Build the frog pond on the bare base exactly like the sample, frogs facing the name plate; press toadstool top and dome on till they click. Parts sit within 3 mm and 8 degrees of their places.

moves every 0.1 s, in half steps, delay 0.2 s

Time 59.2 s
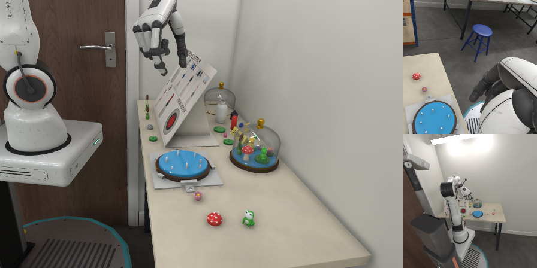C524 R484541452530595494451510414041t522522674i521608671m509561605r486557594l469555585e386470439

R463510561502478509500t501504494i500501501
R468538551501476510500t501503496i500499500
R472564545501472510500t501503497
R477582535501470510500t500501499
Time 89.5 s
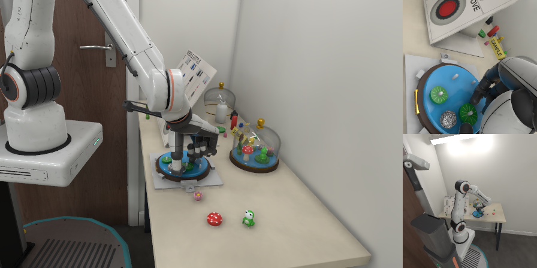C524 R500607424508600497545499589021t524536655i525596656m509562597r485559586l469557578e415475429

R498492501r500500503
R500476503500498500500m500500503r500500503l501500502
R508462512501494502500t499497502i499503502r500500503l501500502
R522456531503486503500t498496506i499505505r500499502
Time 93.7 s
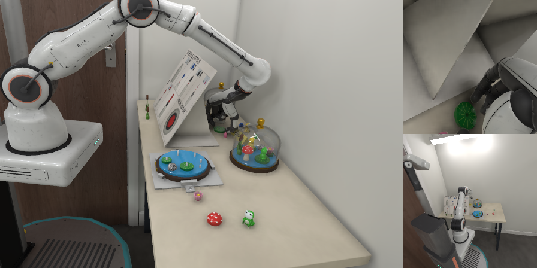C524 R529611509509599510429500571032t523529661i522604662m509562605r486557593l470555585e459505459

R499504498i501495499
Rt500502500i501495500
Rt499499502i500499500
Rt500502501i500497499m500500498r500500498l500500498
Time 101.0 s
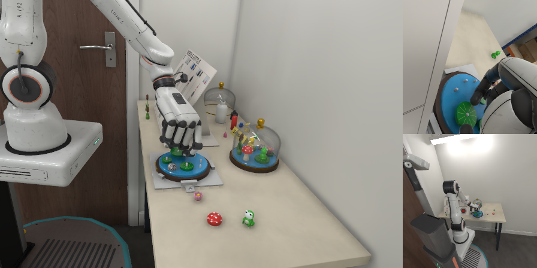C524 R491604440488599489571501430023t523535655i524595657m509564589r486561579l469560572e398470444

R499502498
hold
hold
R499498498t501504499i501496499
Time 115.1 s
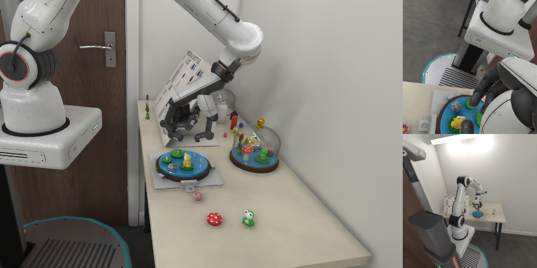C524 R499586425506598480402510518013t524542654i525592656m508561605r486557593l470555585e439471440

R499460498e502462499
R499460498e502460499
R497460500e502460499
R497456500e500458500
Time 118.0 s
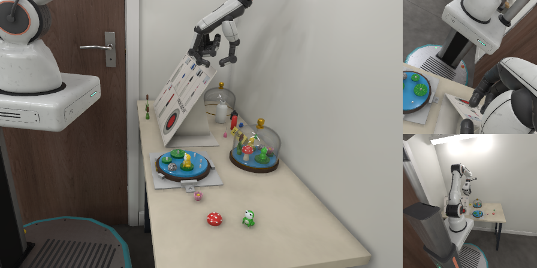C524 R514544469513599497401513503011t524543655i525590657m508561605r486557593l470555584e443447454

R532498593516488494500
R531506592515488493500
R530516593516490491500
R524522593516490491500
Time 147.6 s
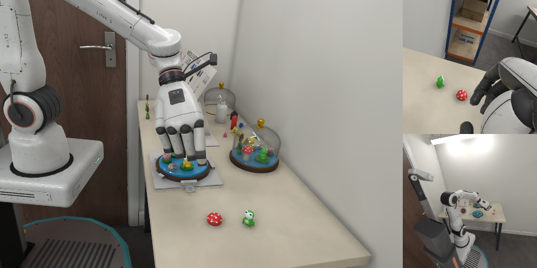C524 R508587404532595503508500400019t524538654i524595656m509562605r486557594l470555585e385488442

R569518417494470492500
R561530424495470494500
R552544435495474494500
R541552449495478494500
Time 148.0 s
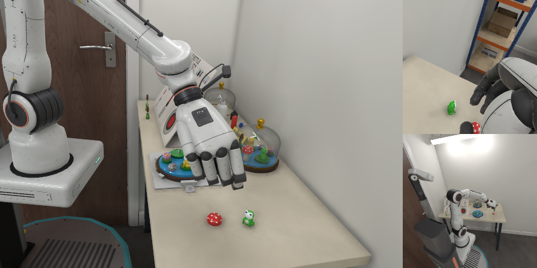C524 R525591385532594508534497406019t524538654i524595656m509562605r486557594l470555585e398488439

R522548471495484494500
R508532488498490494500
R500514497499496496500
hold
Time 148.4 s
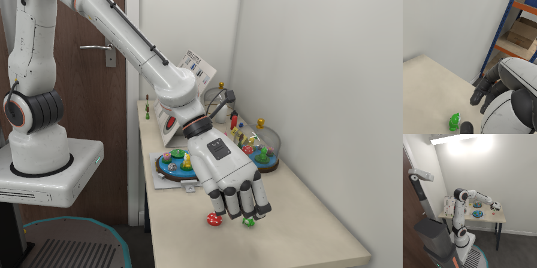C524 R533601377532594511547494412019t524538654i524595656m509562605r486557594l470555585e411491432

hold
hold
hold
R504500505500504500500
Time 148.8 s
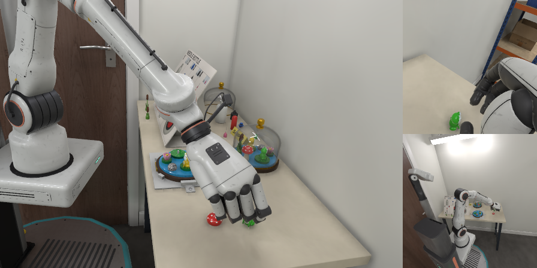C524 R533602376534593511549493413019t524538654i524595656m509562605r486557594l470555585e411491432

R511500509500510500500
R516500513500514500500
R517500514500518500500
R515508511500518500500
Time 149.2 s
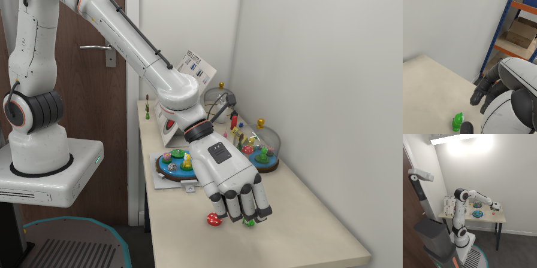C524 R534603377534593510546493411019t524538654i524595656m509562605r486557594l470555585e412491432

R508516506499514498500
R503524503499508498500
R500530503
R500528503
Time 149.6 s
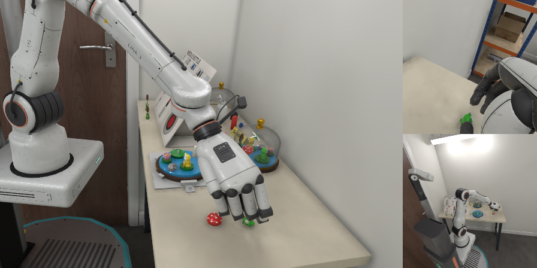C524 R537605379535593506534493406019t524538654i524595656m509562605r486557594l470555585e416492432

R498520501t500503500i500498500
R497510500t500505500i500495500
R499504498
Ri500495500
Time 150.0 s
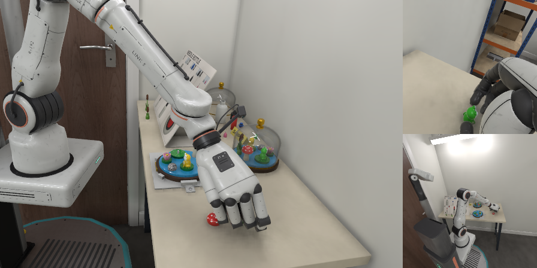C524 R537611379536593505533492406017t524540654i524594656m509562605r486557594l470555585e420493432

R498498501i501495500
Rt500501500i501495500
Rt500502500i501495500
Rt500503500i500495500
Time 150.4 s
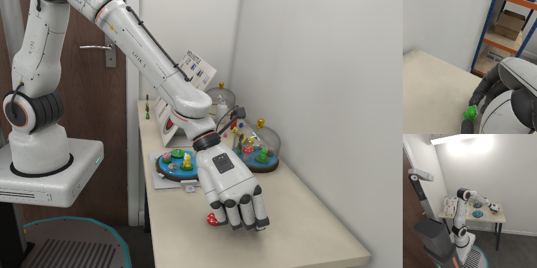C524 R538611379536593505533492406010t524543654i525588657m509562605r486557594l470555585e420494431

Rt500504500i500495500
Rt500499500i500499499
Rt500501499i500498498m500500499r500500499l500500498
Rt501504498i501496497m500500495r500500496l500500496
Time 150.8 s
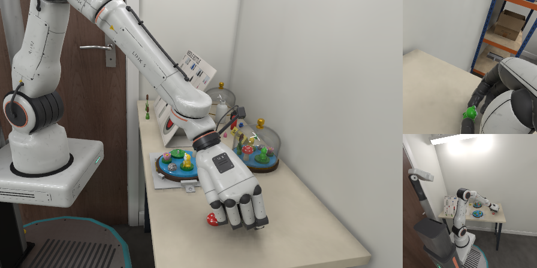C524 R538611379536593505533492406006t524545655i525584657m509562605r486557594l470555585e420494431

Rt501506498i501495498l501500496
Rm500500495r500500496l501501496
Rt501506498i501495498m500500495r500500496l501501496
R497498500r500500496
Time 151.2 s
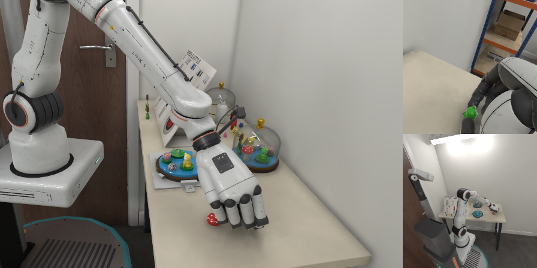C524 R537611379536593505533492406005t524546654i526583656m509562601r486557591l470556582e420494431

Rm500500496r500501496l501501497
Rm500500496r500501496l500501497
hold
R498488501m500500496r499501496l500501497
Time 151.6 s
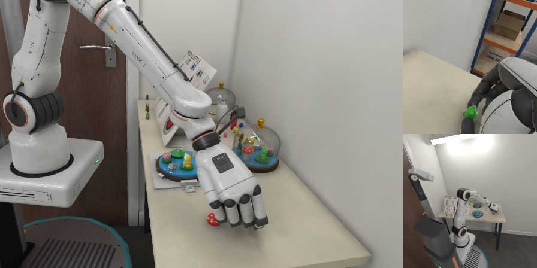C524 R537611379536593505533492406005t525546654i526583656m509562595r486557585l470557577e420494431

R497472503500502500500
R494450508500506500500m500501497r499501497l500501498
R487430516500512500500
R475422532500516500500m500502498r500502498l500501499
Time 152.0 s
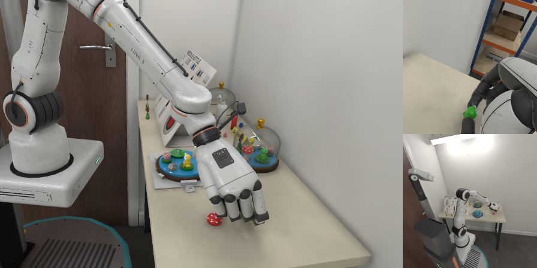C524 R537607380536593504532492406005t525546654i526583656m509562591r486558581l470558574e418493432

R463426552500518503500
R454438566500518503500
R446452575501518502500
R443468581501520502500
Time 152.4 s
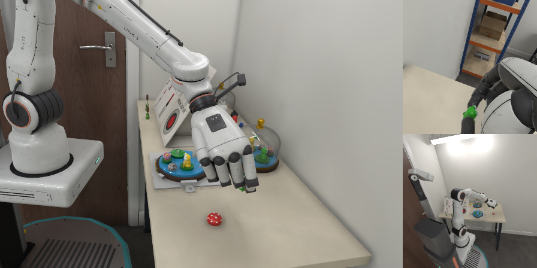C524 R531591388536593499520491402006t525546654i526583656m509564589r486560580l469559572e408490437

R441480582503520503500
R441490585503518503500
R438496587503518503500
R440504583503518503500
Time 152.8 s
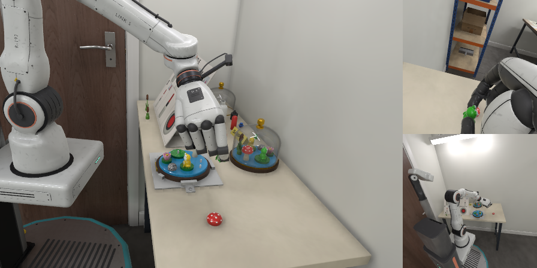C524 R519584405536593493505491401006t525546654i526583656m509564589r486560580l469559572e395488441

R441508585503518503500
R439516586503518503500
R441522582503518503500
R446532575503518503500
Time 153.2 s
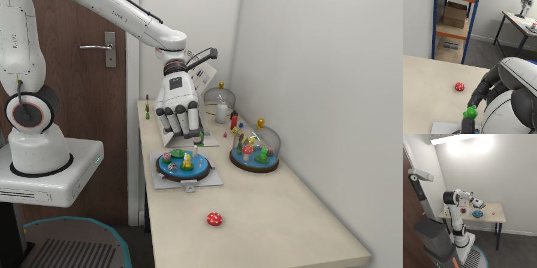C524 R505585423535593488490491401006t525546654i526583656m509564589r486560580l469559572e389488441

R454544566503518503500
R467550547503514503500
R483544523503510503500
R494532508
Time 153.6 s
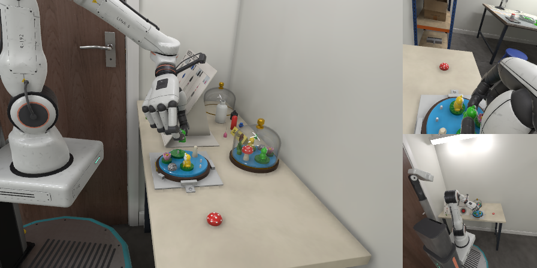C524 R495591437534593483478490403006t525546654i526583656m509564589r486560580l469559572e393488442

R498514501
hold
hold
R499502498
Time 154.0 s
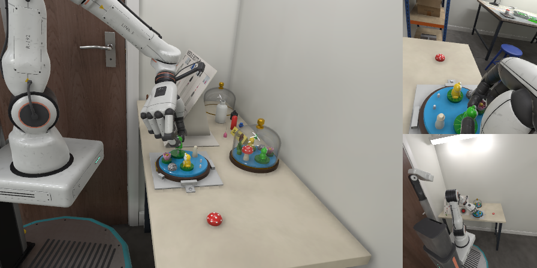C524 R493598440532593482474491404006t525546654i526583656m509564589r486560580l469559572e398488445

R497506497501498502500
R497510497
R499510498500498500500
R500510500
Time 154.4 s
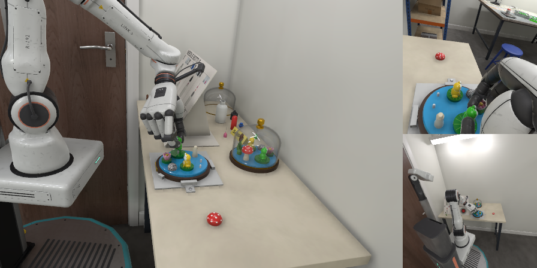C524 R492599440531593483474491404006t525546654i526583656m509564589r486560580l469559572e398488445

R499508498
R499508498
R499510498
R500510500
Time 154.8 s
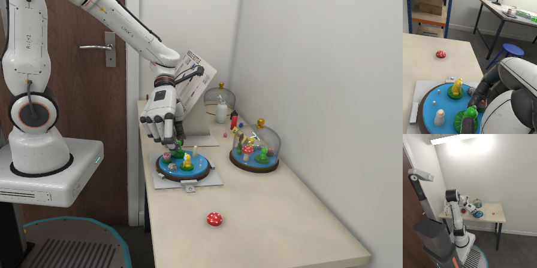C524 R492601440532593483475491404006t525546654i526583656m509564589r486560580l469559572e398488445

R500506500
hold
R499500498
hold
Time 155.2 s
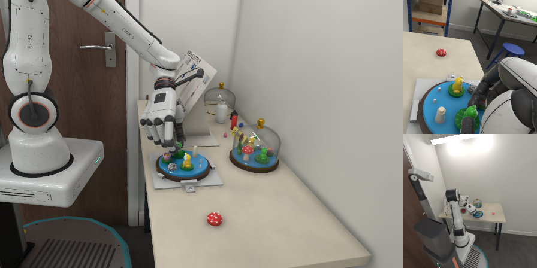C524 R492603440532593483475491404006t525546654i526583656m509564589r486560580l469559572e400488446

Rt500504499i500495499r500501500
Rt500502500i500498500
Rt500499500i500501500r500499500
R499500498r500499500
Rt500498499i500502499
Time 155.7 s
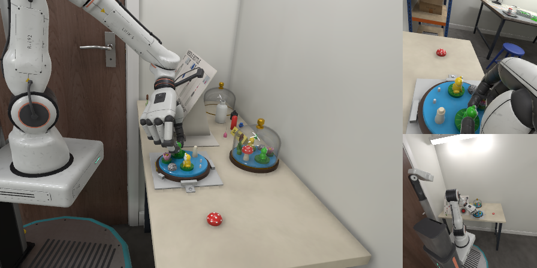C524 R492603440532593483475491404006t525546654i525584656m509564589r486561580l469559572e400488446

Rt500498500i500502500
Rt500495501i500504500
Rt500497500i500504500m500499502r500500501l500499501
Rt500499500i499504500m500499508r500500505l501497504
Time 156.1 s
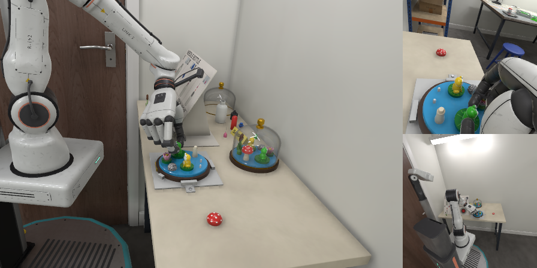C524 R492603440531593483475491404010t525544654i526586656m509564589r486560580l469559572e400489446

Rm500497511r500499505l500498504
Rt500501501m500498511r500498510l501498508
Rt500500501m500500508l500500505
Rm500501505r500499506l501500504
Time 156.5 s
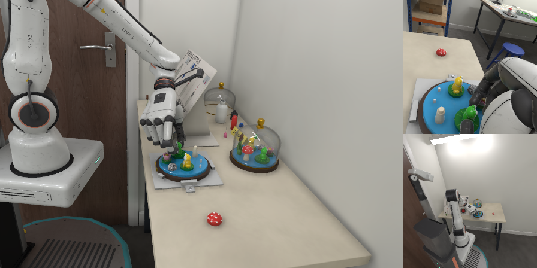C524 R492603440532593483475491404013t525542654i525591656m509562598r486559584l469557576e400488446

Rr500500503l501500502
Rm500500502r500500503l501500502
Rl500500502
Rl500499502
R499498498
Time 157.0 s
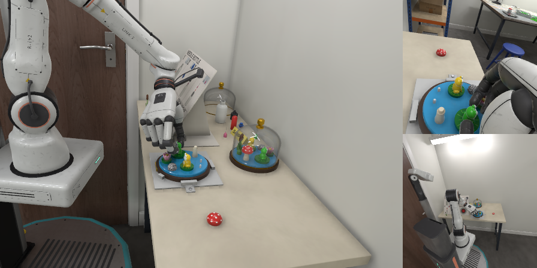C524 R492603440532593483475491404013t525542655i525591656m509562605r486557594l470556583e400488446

R499486498
R500468497t500498500i500502500
R505452485500492500500t499493500i499508500
R510442468500482500500t499491500i499509500
R517452446500476500500
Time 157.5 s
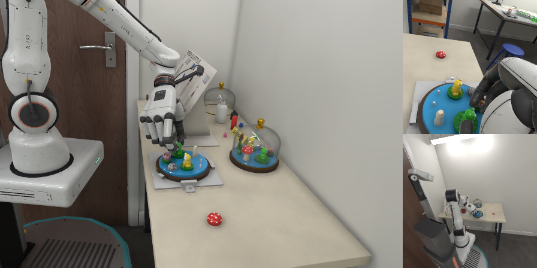C524 R492599440532593483475491403014t525541655i525591656m509562605r486557594l469555584e398488445

R526470425498472501500
R531486410500470503500
R533492403500468503500
R535496399498468504500
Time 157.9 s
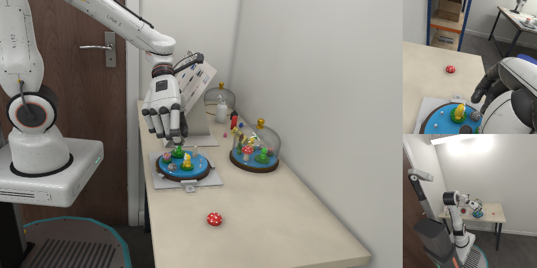C524 R497590429533594490493492401027t524533655i524600656m509562605r486557594l469555584e386488440

R535498399497468505500
R536498401495468510500
R534498405495468512500
R534500405495468512500
